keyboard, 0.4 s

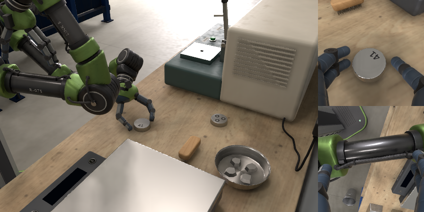R -374 359 754, -3 100 0, 98 3 -19, 126, tips 0 -75 146, 12 74 147, -12 74 147. L -75 618 785, 46 54 -70, -88 15 -46, 66, tips 0 42 145, 12 -41 146, -12 -41 146. Camera 1541, -1 58 82, 100 2 0

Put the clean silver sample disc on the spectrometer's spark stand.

L> x27 thumb 0 -11 -2 index 0 8 -1 middle 0 8 -1
